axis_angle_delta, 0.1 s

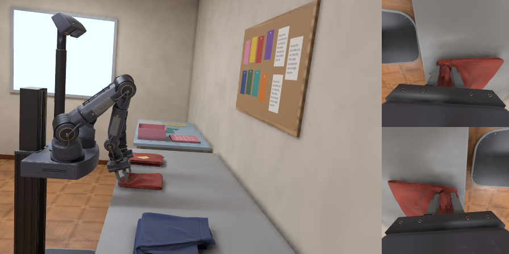R 333 -55 41, 30 19 -94, -95 0 -30, 28. L 335 103 41, 29 -19 -94, 96 0 30, 28. Base. Camera 483 -1740 642, 11 98 -16, 99 -10 10

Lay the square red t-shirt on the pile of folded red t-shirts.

right position: -2.1 0.0 0.0; rotation: -0.01 1.00 0.00 7.3
left position: -2.0 0.1 0.0; rotation: 0.03 1.00 0.00 6.9
base: 0.0 0.0 0.0
